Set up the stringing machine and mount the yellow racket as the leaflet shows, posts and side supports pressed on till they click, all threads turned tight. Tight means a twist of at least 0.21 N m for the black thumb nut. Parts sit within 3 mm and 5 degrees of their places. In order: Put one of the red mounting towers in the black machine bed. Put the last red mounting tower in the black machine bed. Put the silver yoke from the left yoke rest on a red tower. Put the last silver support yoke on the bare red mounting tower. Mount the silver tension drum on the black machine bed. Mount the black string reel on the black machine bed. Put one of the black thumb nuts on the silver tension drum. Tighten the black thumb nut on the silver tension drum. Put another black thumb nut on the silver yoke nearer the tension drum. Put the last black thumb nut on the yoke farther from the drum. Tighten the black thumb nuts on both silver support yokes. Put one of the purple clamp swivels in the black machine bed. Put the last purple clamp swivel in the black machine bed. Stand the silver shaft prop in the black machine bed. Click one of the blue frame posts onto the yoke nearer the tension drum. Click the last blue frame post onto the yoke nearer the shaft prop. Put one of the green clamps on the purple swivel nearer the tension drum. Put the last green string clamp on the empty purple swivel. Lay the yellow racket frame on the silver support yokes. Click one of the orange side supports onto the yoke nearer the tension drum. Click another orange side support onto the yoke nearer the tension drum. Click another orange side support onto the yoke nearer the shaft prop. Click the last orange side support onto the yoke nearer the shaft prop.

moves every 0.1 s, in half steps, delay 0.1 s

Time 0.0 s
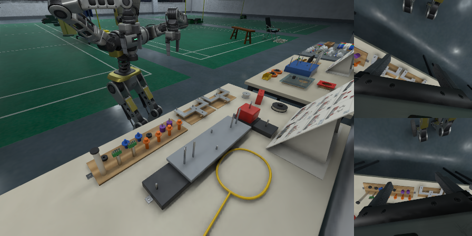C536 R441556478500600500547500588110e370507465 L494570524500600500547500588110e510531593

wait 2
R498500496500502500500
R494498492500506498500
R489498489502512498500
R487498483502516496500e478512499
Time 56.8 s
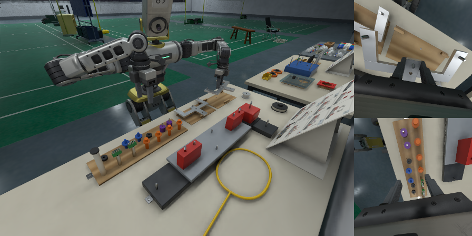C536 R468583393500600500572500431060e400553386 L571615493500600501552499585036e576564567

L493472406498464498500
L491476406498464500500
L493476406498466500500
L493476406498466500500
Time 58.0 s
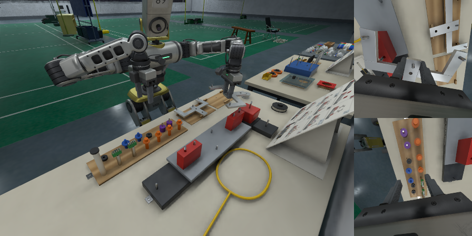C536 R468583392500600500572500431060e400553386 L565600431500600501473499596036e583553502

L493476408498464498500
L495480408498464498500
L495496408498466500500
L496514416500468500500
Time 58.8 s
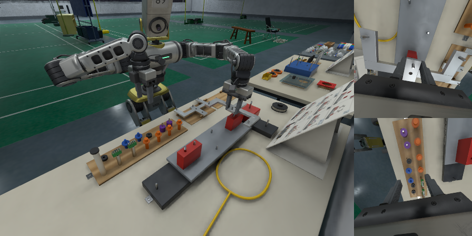C536 R468583392500600500572500431060e400553386 L563603400500600501433499574036e563553471

hold
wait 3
L500500500
L502502500
L502504502
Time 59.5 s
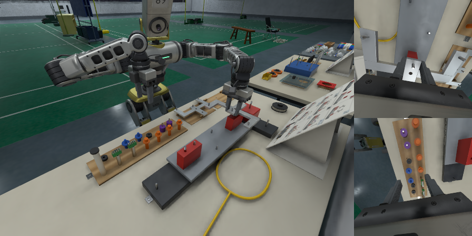C536 R468583392500600500572500431060e400553386 L563604399499600501433499574036e563554471

L502504502
L502506502
L500508500
L500508500
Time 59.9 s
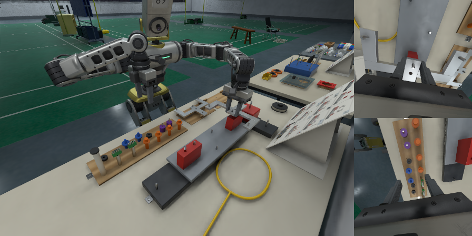C536 R468583392500600500572500431060e400553386 L563606400499600501433499574036e563555471

L500508500
L500508502
L500508502
L500508500
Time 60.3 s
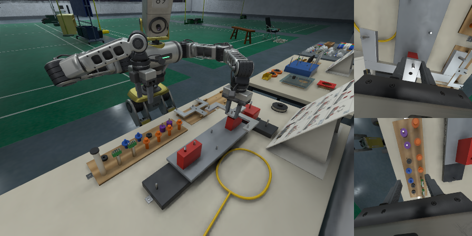C536 R468583392500600500572500431060e400553386 L563608400499600501433499574036e564556471

L500508500
L500508500
L500508500
L500508500
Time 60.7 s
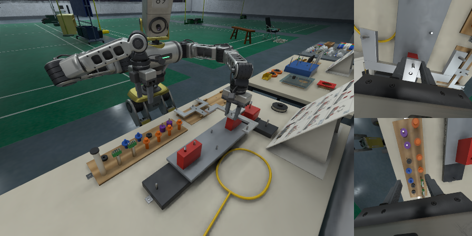C536 R468583392500600500572500431060e400553386 L563610400499600501433499574036e564558471

L500508500
hold
hold
L500498500
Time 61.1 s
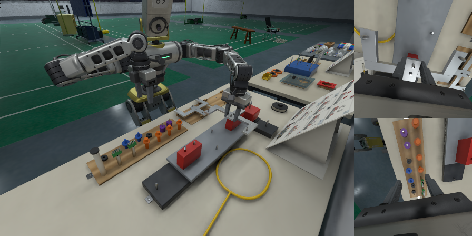C536 R468583392500600500572500431060e400553386 L563612400499600501433499574036e564558471

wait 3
R517510521500488500497 L500500500500500500522
R536522544500474500497 L500496502
R547528556500466500500 L500476506
R549530559500464500500 L503454516500500498500
